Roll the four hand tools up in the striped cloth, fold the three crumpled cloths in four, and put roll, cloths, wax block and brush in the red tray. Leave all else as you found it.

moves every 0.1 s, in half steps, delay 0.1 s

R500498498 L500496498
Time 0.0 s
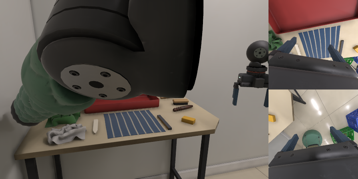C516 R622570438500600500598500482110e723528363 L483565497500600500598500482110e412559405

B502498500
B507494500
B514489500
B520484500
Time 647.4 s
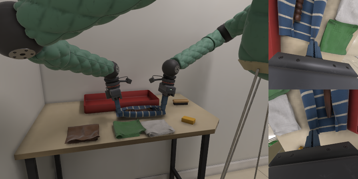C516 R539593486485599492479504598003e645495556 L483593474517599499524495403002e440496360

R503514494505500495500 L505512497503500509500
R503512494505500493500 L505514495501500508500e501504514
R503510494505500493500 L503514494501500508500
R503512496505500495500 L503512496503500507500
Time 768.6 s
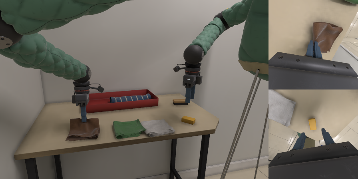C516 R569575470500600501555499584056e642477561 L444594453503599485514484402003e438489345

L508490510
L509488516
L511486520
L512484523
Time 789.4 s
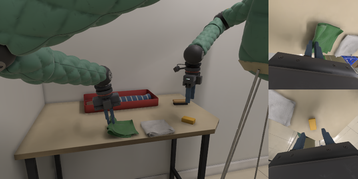C516 R569575469500600501555499584056e642477561 L475593446515599503597484517009e443497327

L479484502500514502500
L479484504500514502500e493488517
L479484504500514500500
L477484504500514500500
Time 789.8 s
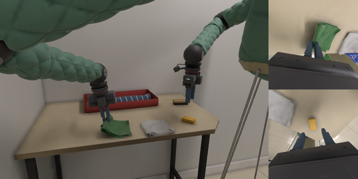C516 R569575470500600501555499584056e642477561 L470590447515599502599485507009e442494328

L479488504500516500500
L482488507500520500500
L484490511500524502500
L483490513500528502500
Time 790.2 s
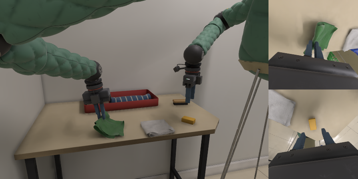C516 R569575469500600501555499584056e642477561 L465588448515599499599485493009e441493330

L485490514498528500500
L485490516500528500500
L485492516500528500500
L485492514500530500500
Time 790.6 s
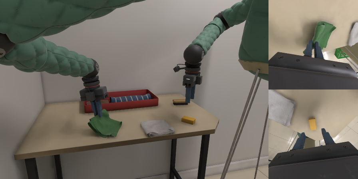C516 R569575470500600501555499584056e642477561 L461587452515599496595485472009e440493335

L485492514500530502500
L485490516500528502500
L487490518500528500500
L491492519500528500500
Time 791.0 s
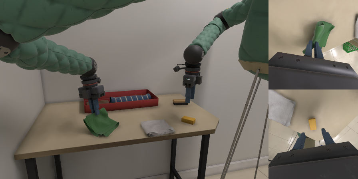C516 R569575469500600501555499584056e642477561 L457586455513599492586485452009e439493340

L494492521500530500500e496500542
L494492523500532500500e496498544
L495492526500532500500
L495492526500530502500
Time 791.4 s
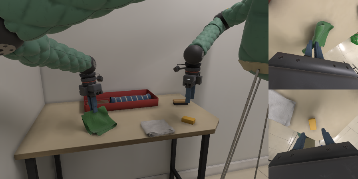C516 R569575470500600501555499584056e642477561 L455585459512599490574484435009e439492345

L493492525502530502500
L496494524500530500500
L498494524500530500500
L495492526500530500500
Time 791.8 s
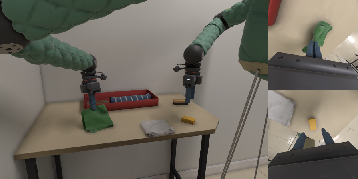C516 R569575470500600501555499584056e642477561 L453584466509599487555484418003e438492353

L497492528500528500500
L501492531500524502500
L503494531500520502500
L504492533502518500500
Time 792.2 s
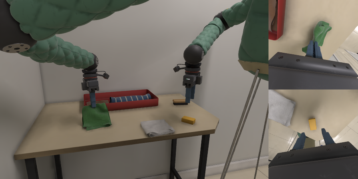C516 R569575470500600501555499584056e642477561 L452583472506599486537485408003e439492360

L504492533502518500500
L504492535500518500500
L504492535500516500500e507500552
L504492535500516500500
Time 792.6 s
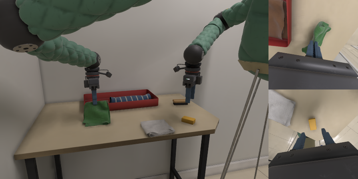C516 R569575469500600501555499584056e642477561 L452582480504599485524485404003e439491368

L505494531500512502500
L505494531500508502500
L502492533
L501494531
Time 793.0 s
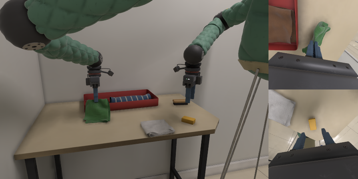C516 R569575470500600501555499584056e642477561 L453582488502599485516485402003e440492375

L501496531502498500500
L501494531502496500500
L499494530
L501496531500498500500
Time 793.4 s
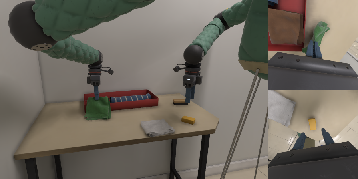C516 R569575470500600501555499584056e642477561 L452581494503599486518485403003e442492381

L499496528500498500500
L499496528500498500500
L499498528502496500500
L497498526
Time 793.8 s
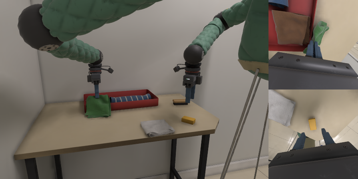C516 R569575470500600501555500584056e642477561 L451581501503599485519485403003e444493387

L497498526502498502500
L497498528502496502500e514502545
L497500526
L497500526502498500500
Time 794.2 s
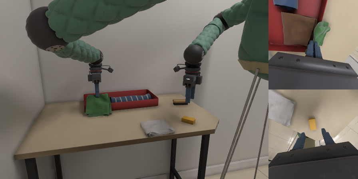C516 R569575470500600501555500584056e642477561 L450582507503599487522486403003e445493392

L497500526502498500500
L496500524
L496502522502498500500
L498504520
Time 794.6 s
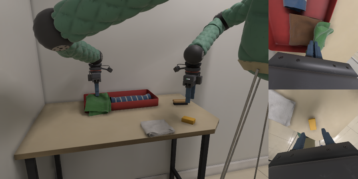C516 R569575470500600500555500584056e642477561 L449583513503599487523487404003e447494397

L496504520
L498504522
L498504522
L498504520502500500500
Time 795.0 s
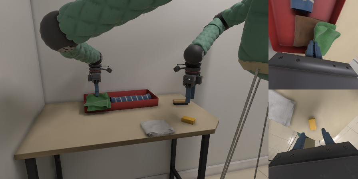C516 R569575470500600500555500584056e642477561 L448584518503599488524487404003e450495402

L497502516
L498502510
hold
hold
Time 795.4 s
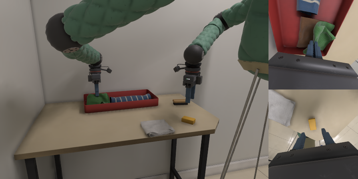C516 R569575470500600500555500584056e642477561 L447586521503599488524488404003e451496405

L502496498
hold
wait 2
L500498500
L499500504
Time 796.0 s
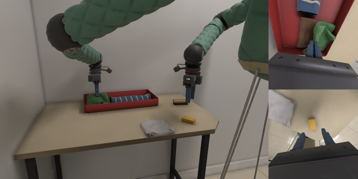C516 R569575470500600500555500584056e642477561 L447586522503599489524488404003e451496405

L501500508502500500500
L500502510
L500504510
L500502510
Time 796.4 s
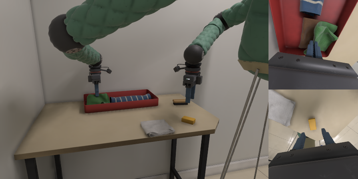C516 R569575470500600500555500584056e642477561 L447587524503599489524489404003e453497407

L500502512502500502500
L500502512
L500504510502500500500
L498506510
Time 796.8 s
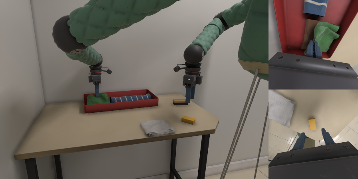C516 R569575470500600500555500584056e642477561 L446588527502599490524490404003e454497410

L499506508502500500500
L501508508
L501508508502500500500
L499508508
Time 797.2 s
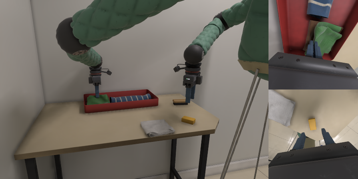C516 R569575470500600500555500584056e642477561 L446591529503600491524491403003e456499412

L499506506
L501506506502502500500
L499506506
L499506504
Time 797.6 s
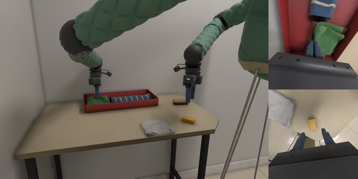C516 R569575470500600500555500584056e642477561 L445593531502600492524492403003e458500414

L501506504
L502504502
L500502502e519504528
L500500500e517502528
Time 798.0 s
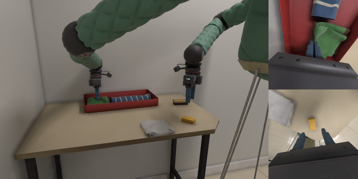C516 R569575470500600500555500584056e642477561 L445595532502600492524492403003e459501415

L500498500
hold
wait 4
L501496496
hold
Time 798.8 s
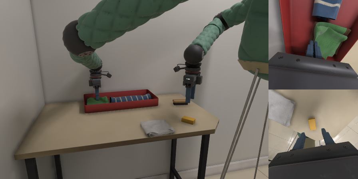C516 R569575470500600500555500584056e642477561 L445595532502600492524492403003e459500416

L501496496
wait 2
L500500498
L500504498502500500500
L502504500504500503500
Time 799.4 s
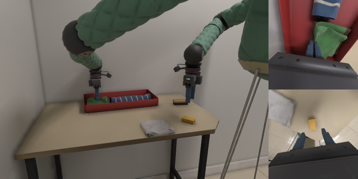C516 R569575470500600500555500584056e642477561 L445596532502600492524492403003e459500416

L500504500504500503504
hold
L500498500502500500508
hold
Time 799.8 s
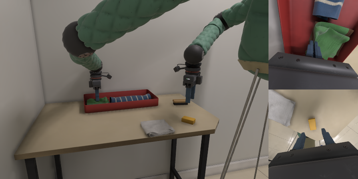C516 R569575470500600500555500584056e642477561 L445597533501600494524494403012e459501415

L502496500502500500505
L502494502
L500494502504500501506
L500496502
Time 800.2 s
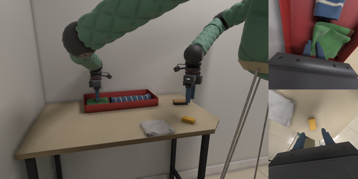C516 R569575470500600500555500584056e642477561 L445597533501600495524495403023e459501415

L500496500
L500488498502500500500
L500482498502500500504
L500480498502498500500
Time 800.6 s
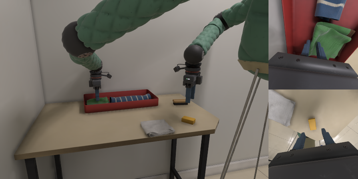C516 R569575470500600500555500584056e642477561 L444595534501600497524497403027e458500414

L502480498
L501478496502500500500
L503478496
L504476491502500500500
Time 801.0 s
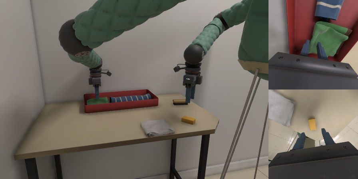C516 R569575470500600500555500584056e642477561 L444591534500600498524498403026e456499412

L507476485502498500504
L504474480500496500500
L506474481500496500500
L506472479502496500500e492490497
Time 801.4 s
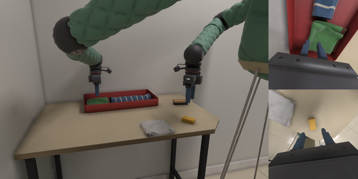C516 R569575470500600500555500584056e642477561 L445587531500600499526499403030e453497407

L506474479502496500500
L506472481500496500500
L506474481500496500500
L507472481
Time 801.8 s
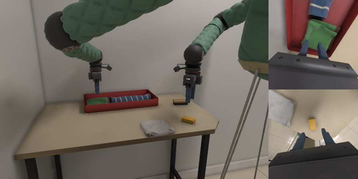C516 R569575470500600500555500584056e642477561 L446581527500600500529500404030e449494402

L507476481500496500503
L504484489
hold
hold
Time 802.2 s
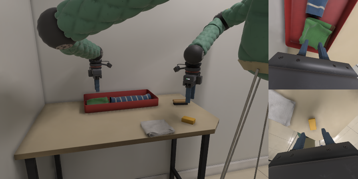C516 R569575470500600500555500584056e642477561 L447578524500600500531500405033e448493400

hold
L502496498
hold
hold
L508496489500496500500
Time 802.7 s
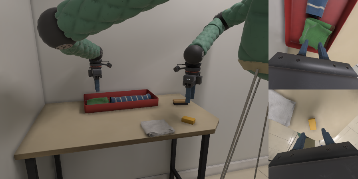C516 R569575470500600500555500584056e642477561 L447578524500600500531500405033e448493399

L513494482500492500500
L519494473500488500500
L524492466500484500500
L525492462500482500500
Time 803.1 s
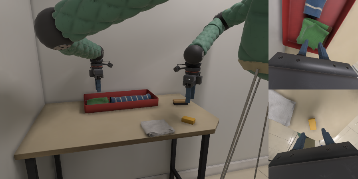C516 R569575470500600500555500584056e642477561 L450577519500600500538500407033e446493394

L527492460500482500500
L527494462500482500500
L529494465500482500500e497504483
L527494464500482500500e497504483
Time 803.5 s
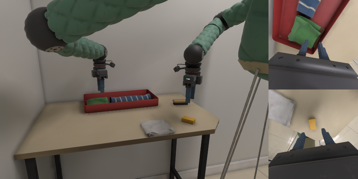C516 R569575470500600500555500584056e642477561 L456576511500600500551501414033e444494386

L529492465500482500503e497506483
L529494463500482500500e497508481
L529494463500482500500e499508484
L531498463498480498500
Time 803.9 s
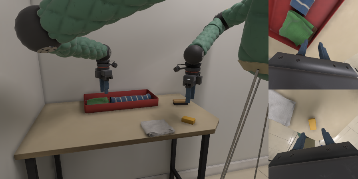C516 R569575470500600500555500584056e642477561 L462575503499600501562501422036e442494379

L533500463498478498500
L535502464500478500500
L533500461500478500500
L533500461500480500500
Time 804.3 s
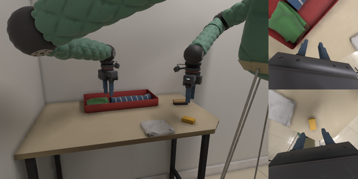C516 R569575470500600500555500584056e642477561 L469576495500600501574501433036e442496373

L535500464500480500500
L533500463500478498500
L533500463500478498500
L535502462498478500500e502508486
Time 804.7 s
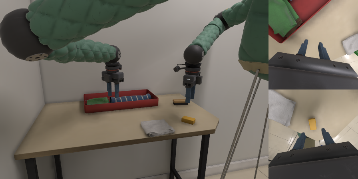C516 R569575470500600500555500584056e642477561 L476576487500600501584500446036e442499366

L533500463498480500500e502506488
L533498465500480500500e502510486
L535500464500478498500e503512484
L535500464500478498500
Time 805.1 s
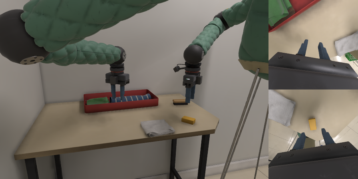C516 R569575470500600500555500584056e642477561 L483577479501600501592500461036e442500361

L533502463500480500500
L533504465500482500500
L534506468498482498500
L530510471498484498500
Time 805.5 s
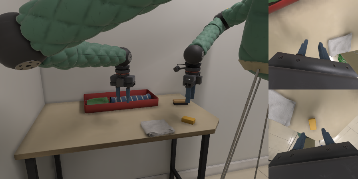C516 R569575469500600501555499584056e642477561 L490578471501600501597499475036e442502355

L527512474500484500500
L529514475500484500500
L529514475498486498500
L529516473498486498500
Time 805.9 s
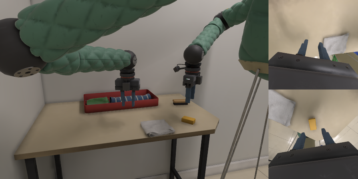C516 R569575470500600501555500584056e642477561 L496581466502600501599498487036e444505352

L529514475500486500500
L529512475500486500500
L527514474500486498500e505510495
L529514475500486498500
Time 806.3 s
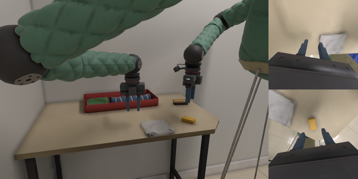C516 R569575469500600501555499584056e642477561 L502585460503600501600497498036e445508348

L529514475500484498500
L529514475498484500500
L527512474498486500500
L529512475500486498500
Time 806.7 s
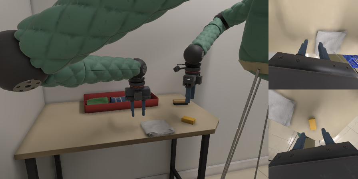C516 R569575469500600501555499584056e642477561 L508589455504600500599496510036e447511345

L527514476500486498500
L522510480500488500500
L517508485500492500500
L509502494
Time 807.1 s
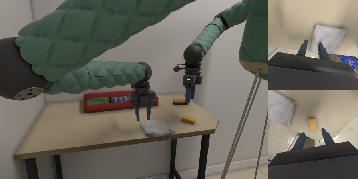C516 R569575469500600501555499584056e642477561 L513592450505600501598495520036e448514342

hold
hold
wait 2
L504498501
hold
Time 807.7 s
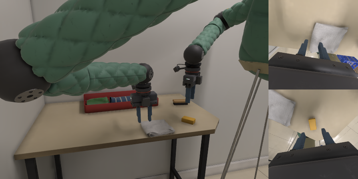C516 R569575470500600501555499584056e642477561 L513592449505600501598495520036e448514342

hold
hold
L504508499
L504518499
